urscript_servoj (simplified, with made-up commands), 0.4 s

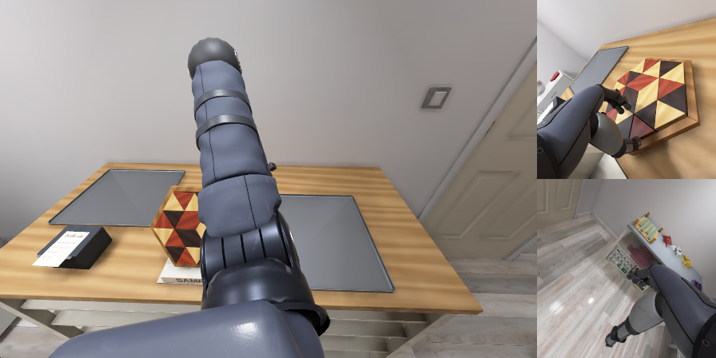R joints 97 38 -56 89 -114 103 -139, 598 -215 414, 0 0 -100, 100 0 0, 96, tips 15 -12 123, 21 106 124, 4 106 125, -13 107 122, -28 104 102. L joints 10 123 -84 119 61 -55 163, 40 658 61, -11 10 -99, 72 -67 -15, 50, tips 16 -15 124, 23 -79 125, 5 -80 125, -10 -42 57, -22 -41 51. Torso joints 712. Base. Head 80 37. Camera 66 86 597, 14 78 -61, 98 -18 0
right: servoj([1.6905, 0.6678, -0.9752, 1.5513, -1.9912, 1.7929, -2.4294])
right: rq_move(0)
right: set_thumb([0.015, -0.012, 0.123])
right: set_index([0.021, 0.106, 0.124])
right: set_middle([0.004, 0.106, 0.125])
right: set_ring([-0.013, 0.107, 0.122])
right: set_little([-0.028, 0.104, 0.102])
left: servoj([0.1691, 2.1547, -1.4603, 2.0688, 1.0651, -0.9555, 2.8422])
left: rq_move(122)
left: set_thumb([0.016, -0.015, 0.124])
left: set_index([0.023, -0.079, 0.125])
left: set_middle([0.005, -0.080, 0.125])
left: set_ring([-0.010, -0.042, 0.057])
left: set_little([-0.022, -0.041, 0.051])
set_torso([0.712])
set_base([0.000, 0.000, 0.0000])
set_head([1.3913, 0.6498])

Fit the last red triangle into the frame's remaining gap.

right: servoj([1.6915, 0.6655, -0.9759, 1.5498, -1.9918, 1.7935, -2.4288])
left: servoj([0.2321, 2.4000, -1.3786, 2.0374, 1.5639, -0.9615, 2.5048])
left: rq_move(34)
left: set_thumb([0.015, 0.002, 0.124])
left: set_index([0.023, -0.096, 0.125])
left: set_middle([0.006, -0.096, 0.125])
left: set_ring([-0.010, -0.040, 0.065])
left: set_little([-0.021, -0.040, 0.058])
set_base([0.000, 0.000, 0.0004])
set_head([1.3902, 0.6492])
